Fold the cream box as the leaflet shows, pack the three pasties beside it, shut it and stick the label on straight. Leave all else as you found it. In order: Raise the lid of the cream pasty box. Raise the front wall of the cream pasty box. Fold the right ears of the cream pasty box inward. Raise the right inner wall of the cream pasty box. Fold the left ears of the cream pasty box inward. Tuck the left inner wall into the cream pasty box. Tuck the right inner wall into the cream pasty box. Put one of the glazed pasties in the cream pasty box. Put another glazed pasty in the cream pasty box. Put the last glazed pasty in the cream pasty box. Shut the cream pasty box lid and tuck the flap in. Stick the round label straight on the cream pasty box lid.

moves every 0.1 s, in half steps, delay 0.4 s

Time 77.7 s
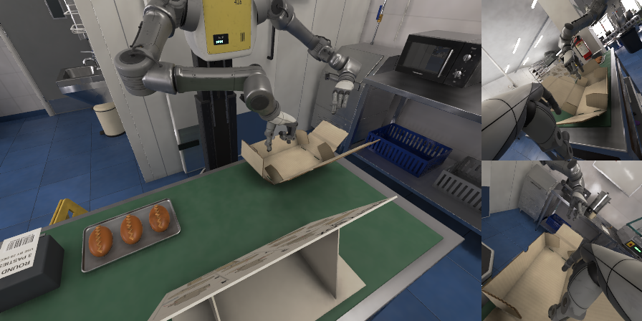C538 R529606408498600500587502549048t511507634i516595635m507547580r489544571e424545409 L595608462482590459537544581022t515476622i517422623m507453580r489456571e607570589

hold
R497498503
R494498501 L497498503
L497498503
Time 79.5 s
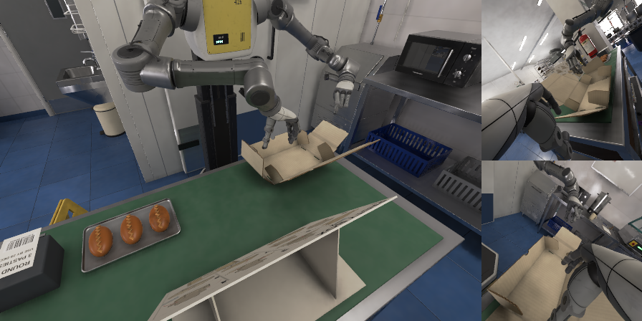C538 R528604407496600503587502550101t509491633i524612635m506603636r487596633e425543409 L597609464483589458534545583022t515476622i517422623m507453580r489456571e606570592

R518502432521500511500t502510500i500490500m500489500r500491500
R525502413528502513500t502510500i500490500m500489500r500490500
R524500417528502513500t502510500i500490500m500489500r500490500
R514498451519500510500t502510500i500490500m500489500r500490500
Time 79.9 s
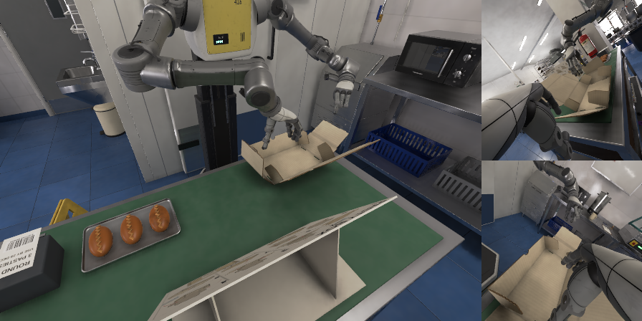C538 R528604406496600504587502550102t509492634i525609636m507610635r489610631e425543409 L597609464483589458534545583022t515476622i517422623m507453580r489456571e606570592

Rt502511500i500489500m500489500r500489500
Rt502511500i500490500m500490500r500489500
Rt502511500i500490500m500489500r500489500
Rt502510500i500489500m500489500r500489500
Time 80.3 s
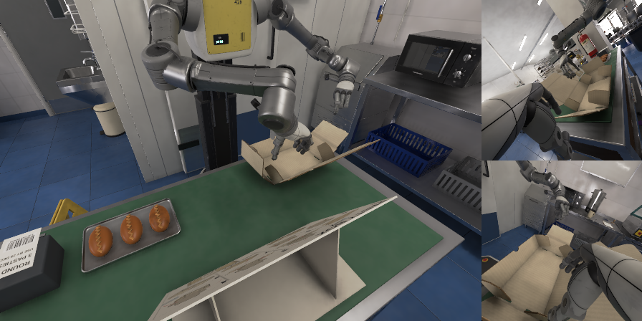C538 R533604390487596523587499549075t511505634i524596636m507596635r489597631e444542410 L597609464483589458534545583022t515476622i517422623m507453580r489456571e606570592

Rt501509500i500494500m500495500r500493500
R502500500t501507500i500495500m500495500r500495500
R500500500t500502500i500496500m500497500r500496500
Rt500502500m500497500
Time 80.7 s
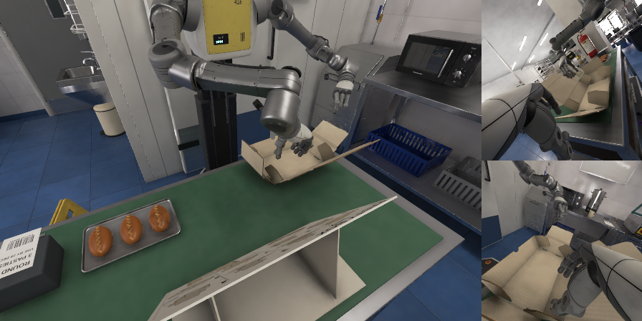C538 R533604390486596524587500550048t513518634i524583636m506582635r489583631e448541410 L597608464483589458534545582022t515476622i517422623m507453580r489456571e606570592

R496498501t500508498i500494498m500497499
Rt500499500i501500500m500499500
Rt500501500i500499500m500499500
Rt500509498i499495499m500497499 Lt500501502i500499502
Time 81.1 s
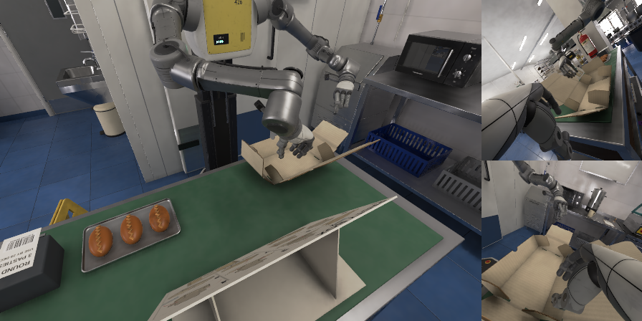C538 R534604390486596524587500550034t514526634i524575636m506575635r489576631e449541410 L597609464483589458534545583022t515476622i517422623m507453580r489456571e606570592

Rt502521494i499488497m500494498 Lt498506507i500491508m499499512r500501505
Rt502523493i499488496m500494498 Lt496518511i502478512m499490533r499500526
Rt501515495 Lt495528510i505471509m499460550r498471554
Rt499506498i500498499 Lt495525505i506480504m500444541r498441553
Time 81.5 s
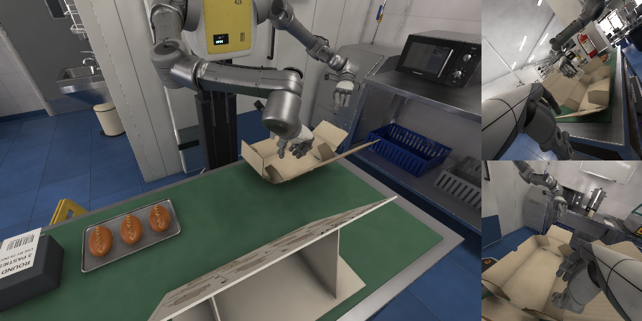C538 R534604390486596524587500550030t515528634i525573635m506574635r489575631e449541411 L597609464483589458534545583022t515476622i517422623m507453580r489456571e606570592

Rt498502499i500499500 Lm501453519r501441531
Rt498502499 Lt499507498i503496499m501474502r501463506
Rt498502499 Lm501486499r501482498
Rt498502499 Lr500489498
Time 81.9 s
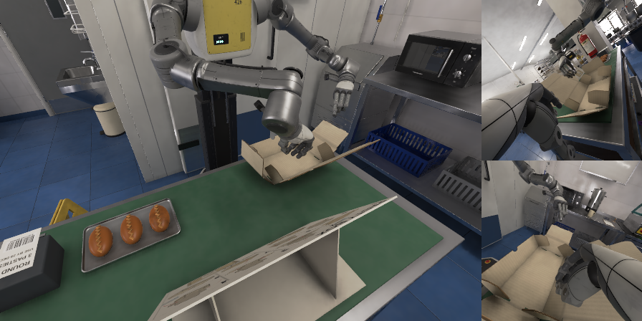C538 R534604390486596524587500550000t519549628i524561632m506567633r489575631e449541411 L597609464483589458534545583071t510499635i521394636m506430626r488445616e606570592

Rt496480506i501510503m500505502r500497500 Lt499505498i501497499m500491500r500493499
Rt496477506i501512503m500507502r500500499 Lt498513495i502504501m500490499r499489498
Rt496481505r500501500 Li503519504m500491499r499491498
Rm500503501
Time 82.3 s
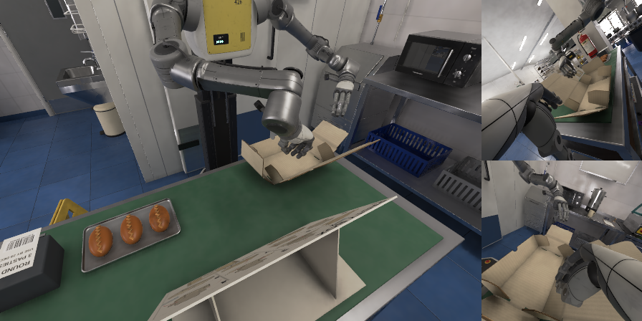C538 R534604389486596524587500550000t519550628i524562632m506567633r489575631e449541411 L597609464483589458534545583104t509510633i524388635m507390635r488391632e606570592

Li500519502
Ri500501500 Li499517500
Li499514500
Li499511499
